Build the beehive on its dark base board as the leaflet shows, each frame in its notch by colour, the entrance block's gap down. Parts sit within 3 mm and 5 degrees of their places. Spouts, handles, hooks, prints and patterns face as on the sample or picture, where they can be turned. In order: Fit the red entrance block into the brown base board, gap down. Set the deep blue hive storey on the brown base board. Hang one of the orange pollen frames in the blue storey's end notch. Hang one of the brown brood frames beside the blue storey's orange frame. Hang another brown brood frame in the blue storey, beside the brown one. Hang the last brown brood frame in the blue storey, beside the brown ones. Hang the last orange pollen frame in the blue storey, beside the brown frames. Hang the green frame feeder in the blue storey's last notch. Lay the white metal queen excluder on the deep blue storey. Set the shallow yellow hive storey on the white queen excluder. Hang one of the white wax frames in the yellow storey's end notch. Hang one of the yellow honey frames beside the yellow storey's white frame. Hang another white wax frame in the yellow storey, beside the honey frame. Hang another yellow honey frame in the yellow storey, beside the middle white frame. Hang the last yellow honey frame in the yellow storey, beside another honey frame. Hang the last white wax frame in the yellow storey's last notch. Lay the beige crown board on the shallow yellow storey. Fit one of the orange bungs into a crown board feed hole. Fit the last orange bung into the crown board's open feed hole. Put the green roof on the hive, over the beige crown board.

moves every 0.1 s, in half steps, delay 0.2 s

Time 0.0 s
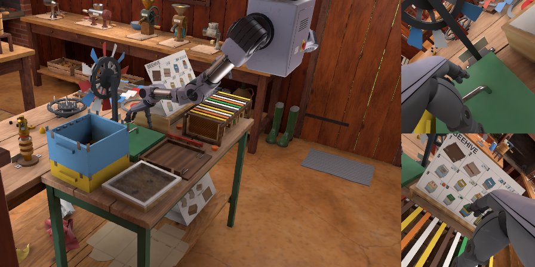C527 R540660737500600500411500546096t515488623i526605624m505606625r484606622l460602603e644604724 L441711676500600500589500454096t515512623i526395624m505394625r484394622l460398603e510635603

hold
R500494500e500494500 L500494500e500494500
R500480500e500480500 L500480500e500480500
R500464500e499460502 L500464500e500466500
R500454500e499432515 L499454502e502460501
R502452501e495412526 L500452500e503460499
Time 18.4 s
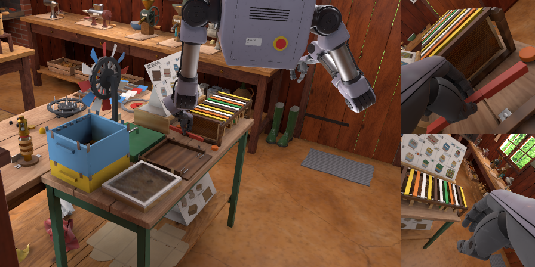C527 R628640683495600509449490585023t515528624i522566625m505566625r489540566l473537559e665624586 L499723682502600503438504422008t515465624i521442625m505442625r489460559l473462554e497640594

L509492450499538497500r500499498l500499498
L509492450500540500500
L509494450500538500500
L511494451498538499500
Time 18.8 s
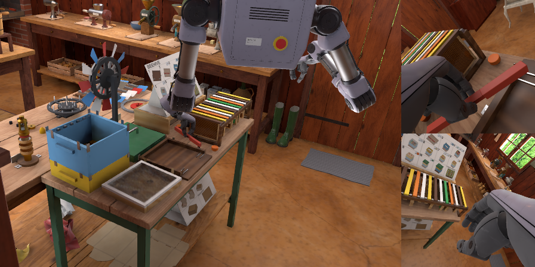C527 R628640683495600509449490585023t515528624i522566625m505566625r489540566l473537559e665624586 L501721671503600503418504443008t515465624i521442625m505442625r488458557l473461552e494640588

L509492450498538499500
L509492452498538499500
L509494450498538499500
L511492451500538500500
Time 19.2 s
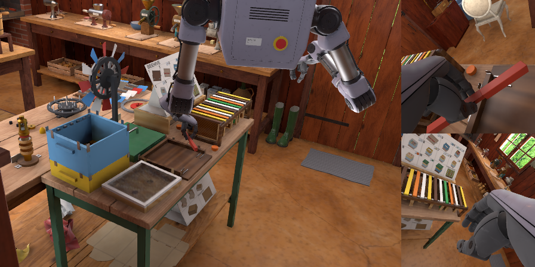C527 R628640683495599509449490585023t515528624i522566625m505566625r489540566l473537559e665624586 L503720660503600502405504469008t515465624i521442625m505442625r488458556l472461551e493641584

L511492451500538500500
L511492453498538499500
L509492452498538499500
L509494450498536499500
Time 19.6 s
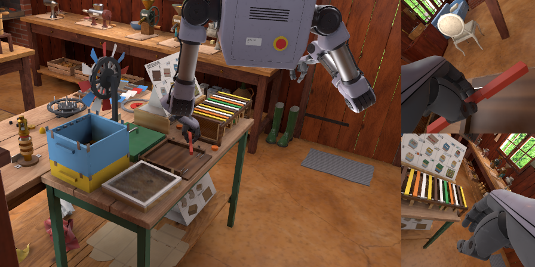C527 R628640683495600509449490585023t515528624i522566625m505566625r489540566l473537559e665624586 L506718649504600501400504498008t515465624i521442625m505442625r488458556l472461551e494641580

L509494450498538499500
L511496453500538500500
L511506453500536500500
L509520457498532499500
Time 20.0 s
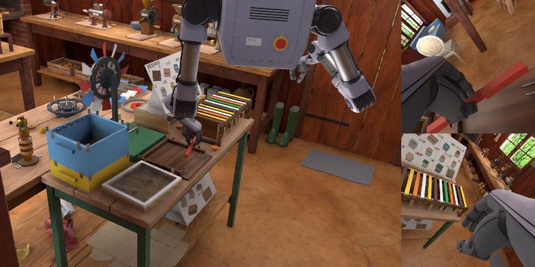C527 R628640683495599509449490585023t515528624i522566625m505566625r489540566l473537559e665624586 L508717639504600499404504527008t515465624i521442625m505442625r488458556l472461551e497641577

L503536474497522501500
L501542490499510502500
L501528498
L500508500
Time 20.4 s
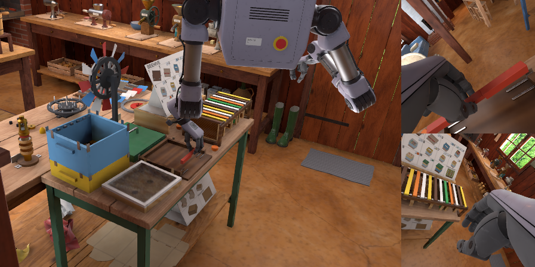C527 R628640683495600509449490585023t515528624i522566625m505566625r489540566l473537559e665624586 L509722631504600498411504546008t515465624i521442625m505442625r488458556l472461551e502641576

hold
hold
L498510499489500490500
L494518500478502477500
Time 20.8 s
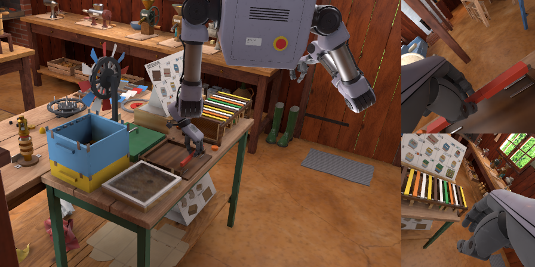C527 R628640683495599509449490585023t515528624i522566625m505566625r489540566l473537559e665624586 L509725631503600498411504546008t515465624i521442625m505442625r488458556l472461551e502641577

L490518505478502473500
L492518506482500472500
L496516505488498479500
L499510508496498488500
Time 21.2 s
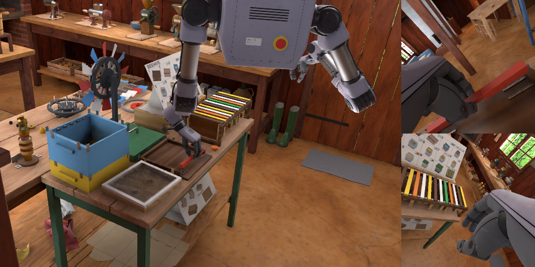C527 R628640683495599509449490585023t515528624i522566625m505566625r489540566l473537559e665624586 L509728630519597484414524545008t515465624i521442625m505442625r488458556l472461551e497640588

L501512503502500494500
L498514499508500496500
L497514497
L496512499504500499500
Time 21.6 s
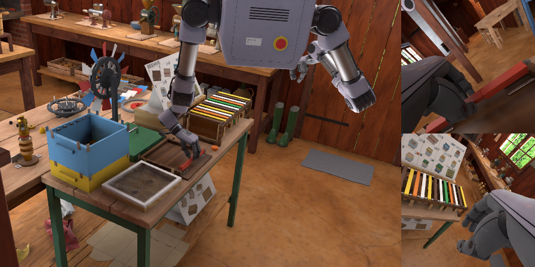C527 R628640683495599509449490585023t515528624i522566625m505566625r489540566l473537559e665624586 L509731631528595483416532544008t515465624i521442625m505442625r488458556l472461551e493639599

L495508502
L495504502502500505500
L502504501508500518500
L508504496515500529500t504471487m500516491r500499500l500499500
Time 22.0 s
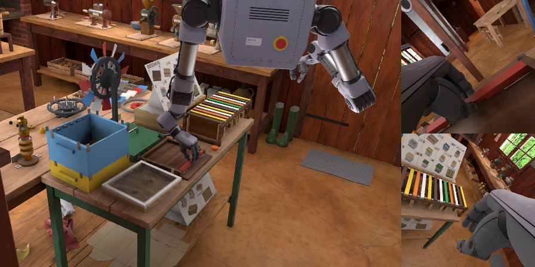C527 R628640683495599509449490585023t515528624i522566625m505566625r489540566l473537559e665624586 L508733631528595486416531545008t515465624i521442625m505442625r488458556l472461551e493638600

L508504494518500534500
L510504495514500531500t503478491i499513495m500512494
L508504496510500519500t501492498i500505499m500504499
Lt500501500i500499500m500500501r500501500l500501500
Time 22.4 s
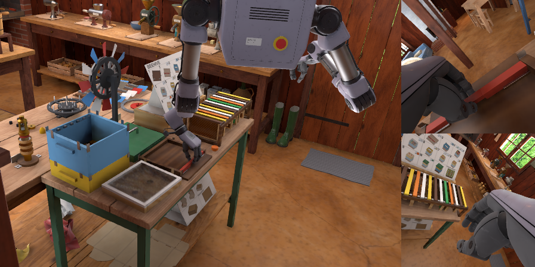C527 R628640683495600509449490585023t515528624i522566625m505566625r489540566l473537559e665624586 L509734631508600496412509547008t515465624i521442626m505442625r488457556l472460551e499641588

Lm500499500
L500502500i500499500m500499500
Lt500500499i500499500m500499500
Lt500502500i500497500m500497500
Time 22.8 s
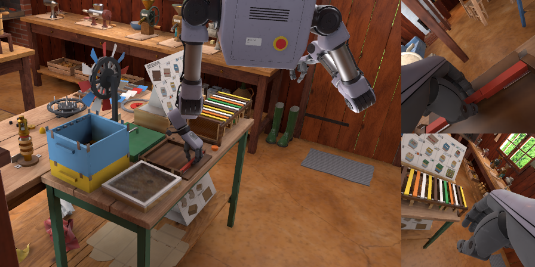C527 R628640683495599509449490585023t515528624i522566625m505566625r489540566l473537559e665624586 L509734631503600499412503547012t515467624i522440626m505441626r488458556l472461551e502641583

Lt500506500i501493499m500493499r500501503l500501502
Li501494499m500494499r500501505l500501504
Lt500503500i500497500m500497500r500500506l500501506
Lr500501506l500501505
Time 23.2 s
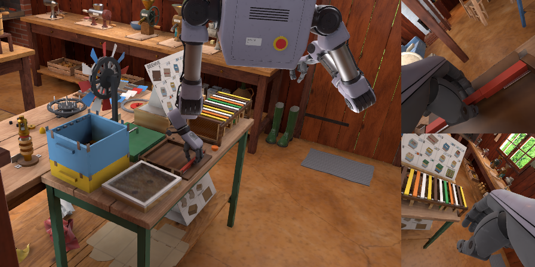C527 R628640683495599509449490585023t515528624i522566625m505566625r489540566l473537559e665624586 L509734631503600499412503547021t515471624i522436625m505436625r488459558l473461552e502641583

Lr500501505l500500504
hold
hold
R487510508500494500500 L500472500l500500501
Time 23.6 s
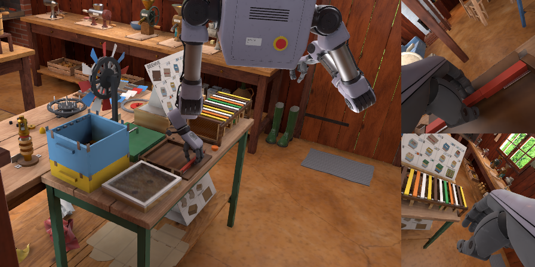C527 R628640683495599509449490585023t515528624i522566625m505566625r489540566l473537559e665624586 L509734631503600499412503547024t515473624i522434626m505434626r489460565l473462558e502641583

R473520516500488500500 L502446507
R459526519501482503500 L501432532499496502500
R455530524502480501500 L506428560500494500500
R449534529502478501500 L508430579500494500500
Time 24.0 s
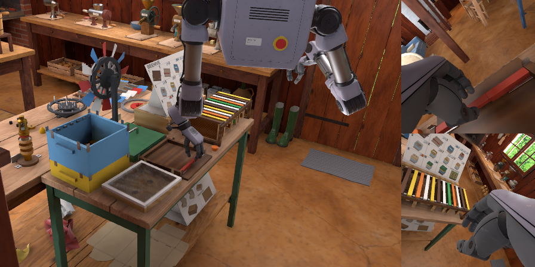C527 R624643685494599508444490582023t515528624i522566625m505566625r489540566l473537559e658628589 L509727632503600499412503547024t515473624i522434626m505434626r489460566l473462559e503641580

R442538530500474500500 L508434590500492500500
R442538530500474500500 L511438593500492500500
R442538530501474503500 L510440591498492499500
R444540531501474503500 L511440589498492499500
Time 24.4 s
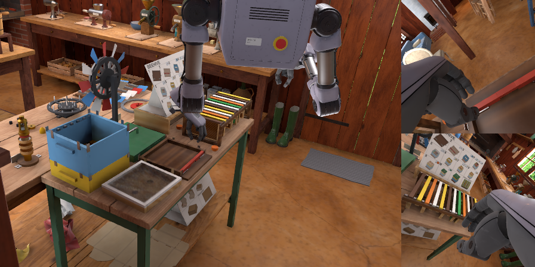C527 R612651692492599508430489570023t515528624i522566625m505566625r489540566l473537559e638636597 L511712650502600499409502542024t515473624i522434626m505434626r489460566l473462559e504641588

R442538530502474501500 L510438591500492500500
R442538530502474501500 L508440590500492500500
R444538531501474503500 L509442588500492500500
R444538531501476503500 L511440589502492501500
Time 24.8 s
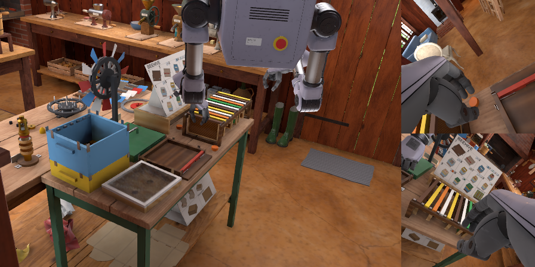C527 R599660698489599507417487554023t515528624i522566625m505566625r489540566l473537559e622638606 L513698670502600499407503536024t515473624i522434626m505434626r489460566l473462559e504638604

R445536529502476501500 L510438591502492501500
R450534527502478501500 L509440588500492500500
R455530524502480501500 L510444584500492500500
R465524519502484501500 L508454567500494500500
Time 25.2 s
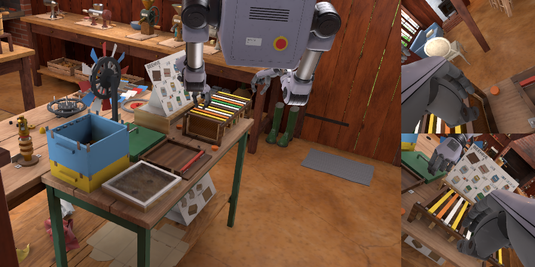C527 R587668705487599505408486538023t515528624i522566625m505566625r489540566l473537559e611635616 L515685689502600499405502531024t515473624i522434626m505434626r489460566l473462559e505631621

R474518514500488500500 L505468546500496500500
R487512506500492500500 L502484524
R495502502
hold
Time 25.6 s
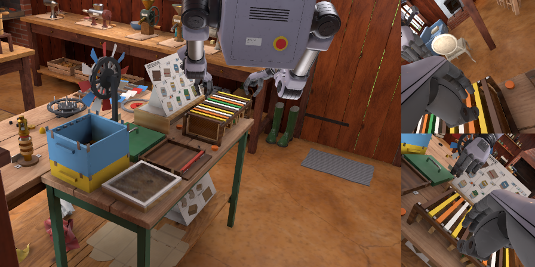C527 R580673709486599504405485527023t515528624i522566625m505566625r489540566l473537559e606632623 L517676702502600499404502527024t515473624i522434626m505434626r489460566l473462559e505622634

hold
L500500500
B501500504
B502501511
B503502520
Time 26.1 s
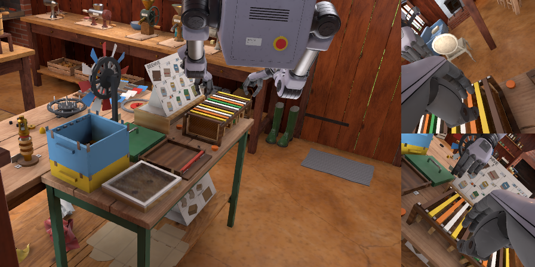C527 R580673709486599504405485526023t515528624i522566625m505566625r489540566l473537559e605631624 L517676703502600499404502527024t515473624i522434626m505434626r489460566l473462559e505621635

B503503527
B504504535
B506505542
B507505549
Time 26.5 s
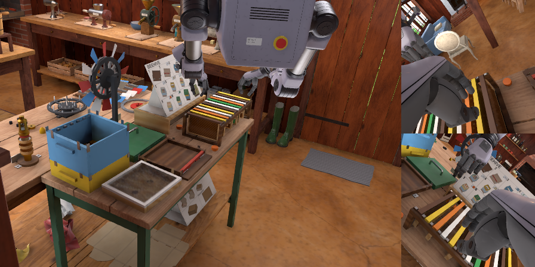C527 R571673711486599504403485521023t515528624i522566625m505566625r489540566l473537559e602632627 L509676701502600499402502522024t515473624i522434626m505434626r489460566l473462559e501621633

B508506555
B508507559
B509508566
B510508570
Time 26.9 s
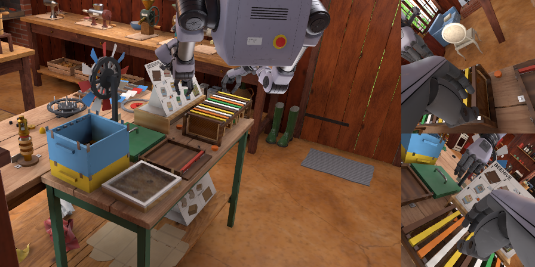C527 R549673714485599501401485507023t515528624i522566625m505566625r489540566l473537559e591631636 L489676696502600500400502507024t515473624i522434626m505434626r489460566l473462559e490621627

B510508575
B510509578
B511509578
B511509580
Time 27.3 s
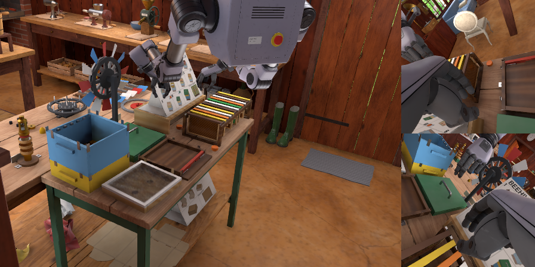C527 R515673713485599498402485485023t515528624i522566625m505566625r489540566l473537559e573631645 L460676682502600500401502486024t515473624i522434626m505434626r489460566l473462560e476621615

B511509581
B511510583
B511510582
B511509579
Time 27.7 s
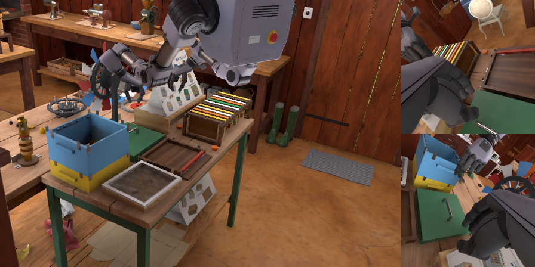C527 R478673703486599495409485462023t515528624i522566625m505566625r489540566l473537559e550631651 L432676659502600501407502462024t515473624i522434626m505434626r489460566l473462560e464621598

B510508578
B510508574
B510508570
B509508567
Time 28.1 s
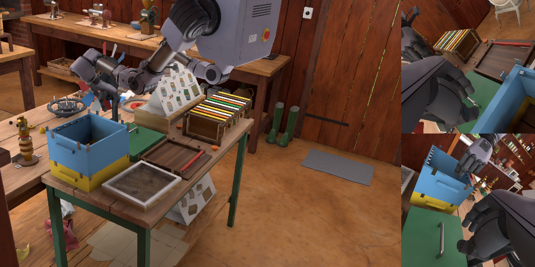C527 R443673683488599491421485441023t515528624i522566625m505566625r489540566l473537559e526631651 L410676630502600501420502441024t515473624i522434626m505434626r489460566l473462559e456621579

B508507560
B507506556
R500500500 B507505548
B506505542
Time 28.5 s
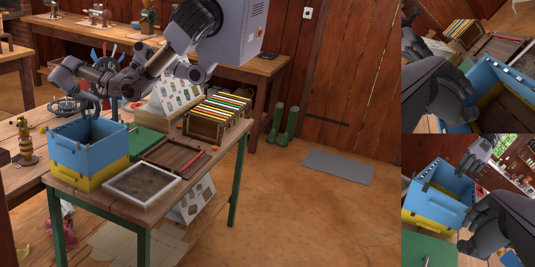C527 R420673661490599489435485426023t515528624i522566625m505566625r489540566l473537559e507631647 L398676602502600502433502425024t515473624i522434626m505434626r489460566l473462560e453621562

B505504535
B504503528
B503502520
B502501512
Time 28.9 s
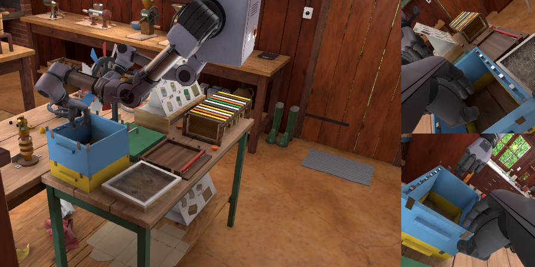C527 R407673645491599488445485418023t515528624i522566625m505566625r489540566l473537559e496631642 L393676583501600502444502417024t515473624i522434626m505434626r489460566l473462560e453621550

hold
hold
hold
hold
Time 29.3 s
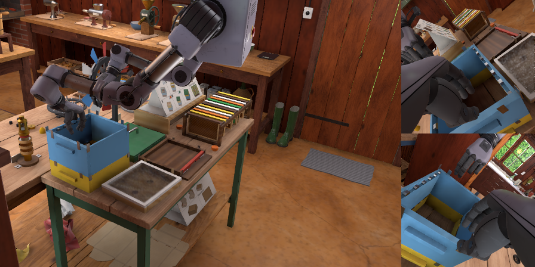C527 R403673639492599488448485416023t515528624i522566625m505566625r489540566l473537559e492632641 L392676578501600502447502415024t515473624i522434626m505434626r489460566l473462560e453621547

R499502497 L499502497
R494518487500498500500 L498516489500498500500
R488538479500496500500 L497532478500496500500
R490556480 L499548478500496500500
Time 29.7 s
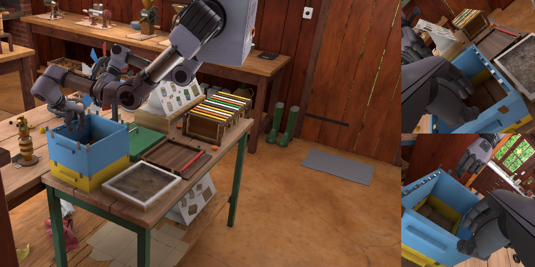C527 R403673640492599488448485416023t515528624i522566625m505566625r489540566l473537559e492632641 L392676578501600502447502415024t515473624i522434626m505434626r489460566l473462560e453621547

R495566490 L498554487
R497556497500500500500 L498546493
R498538499t500502500i500499500m500498500 L499532497t500499500i500502500m500502500
R500520500t500505500i500495500m500495500 L500518500t500495500i499506500m500506500
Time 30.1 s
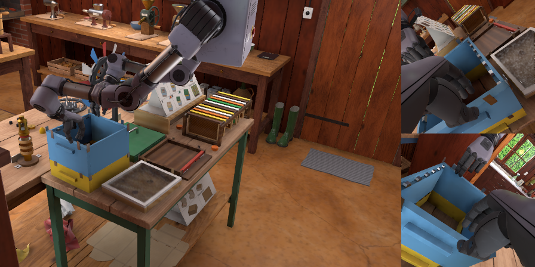C527 R402685636492599487450485415023t515528624i522566625m505566625r489540566l473537559e490630639 L391685574502600502449502414024t515473624i522434626m505434626r489460566l473462560e452621544

R502508501m500495500 L499508502
Rt500504500i500495500m500495500 Lt500496500i499506499m500506499
Rt500504500i500495500m500495500 L500498500t500496500i500505499m500505499
Rt500499500i500495500m500499500 Lt500498500i500501500m500501500
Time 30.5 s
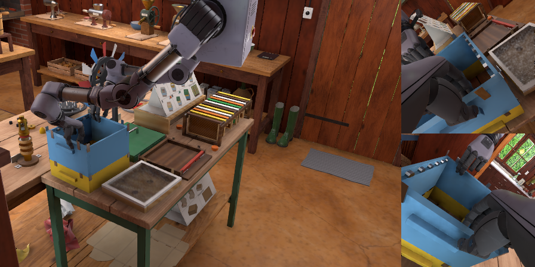C527 R401690636492599487450485415016t515532624i522562625m505562625r489540566l473537559e489630640 L391690574501600502449502414016t515469624i522439626m505439626r489460566l473462560e450619545

Rt500508498i500496499m500496498r500500499 Lt502486496i499507498m500507497r500500499l500500499
R500500500t502523491i499490496m500489494r500500497l500501498 Lt504472487i499515494m500514492r500500497l500500497
Rt504536482i499484492m500483490l500500497 Lt505463480i498521491m500520489
R500496500t505537481i499482492m500482490r500500497 L500494500t505465481r500500497l500500498
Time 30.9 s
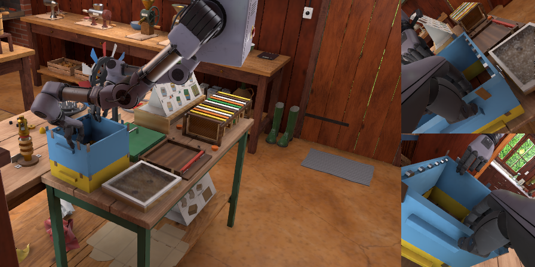C527 R401690636492599487450485415011t515533624i522559626m505560625r489540566l473537559e489630640 L391690574501600502449502414011t515466624i522441626m505441626r489460565l473462559e450620545

R500476500t506537480i498480491m500480490r500500497l500500498 L500476500t506464481i498521490m500520489r500500497l500500498
R503456499500498500500t506537480r500500497l500500498 L507458498499498502500l500500498
R517454493500490500500r500500497l500500498 L537456492499490502500t506465482i498521491m500520490r500500497l500500498
R536466488500482500500t506535482i498481492m500481490r500500497l500500498 L574466484500482500500t505467484i498519492m500518491l500499498
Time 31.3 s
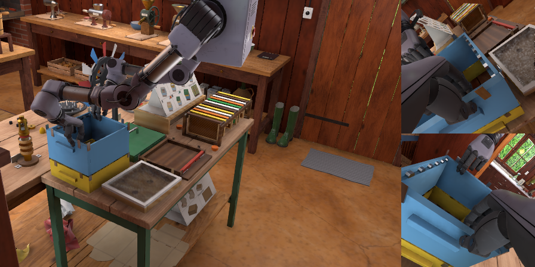C527 R402687636492599487450485415009t515536624i522559625m505559625r489540562l473538556e489630639 L391687573501600502449502414009t514465623i521441625m505441625r489460561l473462556e451620544

R549484482500478500500t505533483i499482492m500482490l500501498 L597486479501478498500t505468484r500499497l500499498
R549496482498478499500t505532485i499483493m500483491r500501498l500501498 L601496479500478500500t505470486i499517493m500516492l500499498
R547502481498478499500t505531485r500501498l500501498 L600502481500478500500t505471487i499516493l500499498
R547504483500478500500t505530486i499484493 L591502484500478500500t504472488i499516494m500515493r500499499
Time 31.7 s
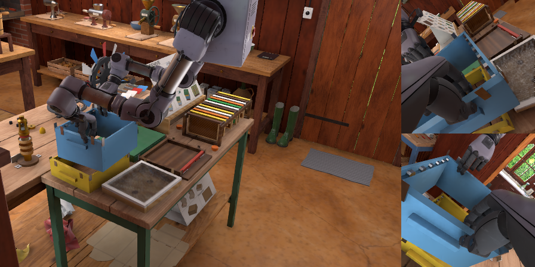C527 R410682633494599487462485409009t515535624i522559625m505559625r489540558l473538553e494632637 L408682570501600501462502408009t514465624i521442625m505441625r488459558l473461553e470633540

R536502483500482500500t505529487i499484494m500484492r500501499l500501499 L573500486500482500500t504473489i499515494l500499499
R526500488500488500500 L550500490500488500500t504474489m500514493r500499499
R510498495500494500500r500502499l500501499 L523500495t504474489r500499499
R503496499t504528488i499485494 Lt504475490i499514495
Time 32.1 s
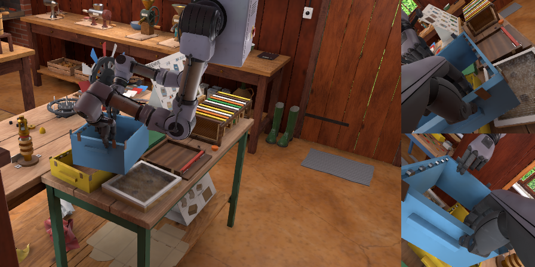C527 R420683629496599486476485404009t515535624i522559625m505559625r488542557l472539551e499635634 L427682566500600502475502403010t514466624i521442625m505442626r488458556l472460551e494640535

Rm500485493
hold
Rt504527488 L500496500
Lt504475490 B495495496
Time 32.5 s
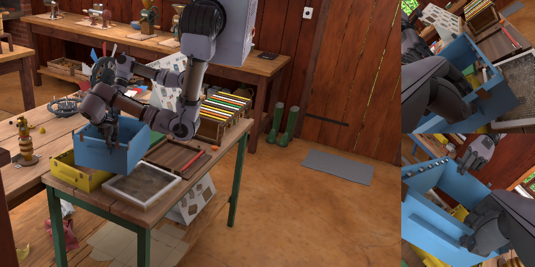C527 R421683628496599486477485404009t515535624i522559625m505559625r488543556l472540551e500635633 L429683566500600502477502403010t514466624i521442626m505442626r488457555l472460551e498641534

Lm500513493 B486487488
B475478480
B466471474
B460465469
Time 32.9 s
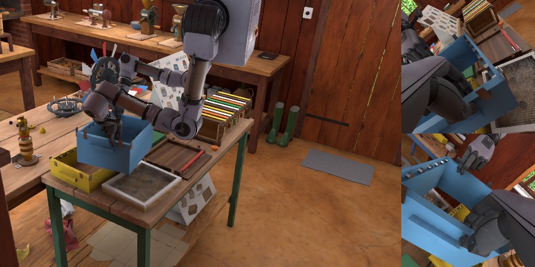C527 R426683633496599486475485404009t515535624i522559625m505559625r488543556l472540551e504635636 L433682571500600502474502403010t514466624i521442626m505442625r488457555l472460551e501641537

B455461465
B454460464
R500498500 B454460464
B457463466
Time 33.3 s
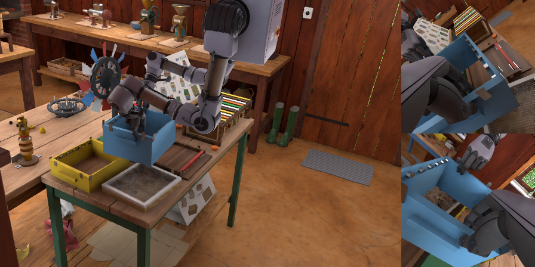C527 R453683654495599486466485407009t515535624i522559625m505559626r488543556l472540551e529635647 L454682591500600502465502406010t514466624i521442626m505442625r488457555l472460551e517641549

B463468471
B470474477
B480482484
B490491492
